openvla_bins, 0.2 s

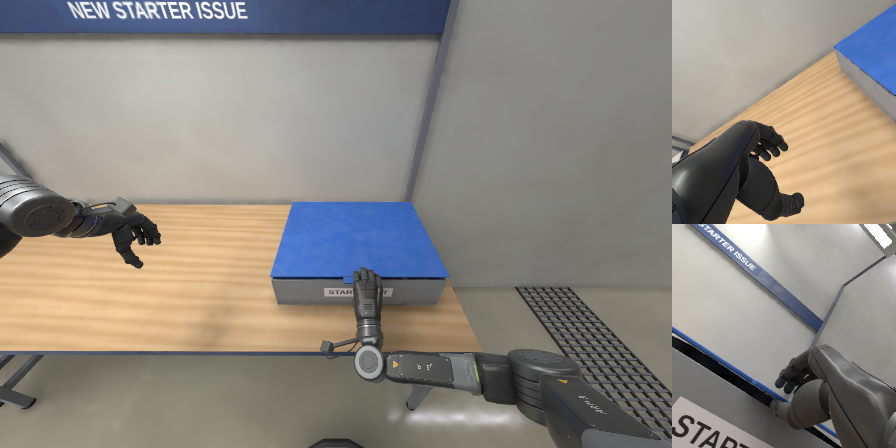R 65 164 663, 0 -24 97, 0 -97 -24, 15, tips 15 32 125, 21 62 126, 4 62 126, -12 62 122, -27 64 109. L -443 63 522, 0 79 62, 17 61 -78, 59, tips 15 -10 124, 21 -84 125, 4 -84 126, -12 -85 122, -28 -87 109. Base. Head 0 38. Camera 698, 0 -79 -62

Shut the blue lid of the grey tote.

128 131 130 129 128 129 0 128 128 128 128 128 128 128 128 128 128 128 128 128 128 128 128 128 128 128 128 128 158 128 128 128 128 128 128 128 128 128 128 128 128 128 128 128 128 128 128 128 128
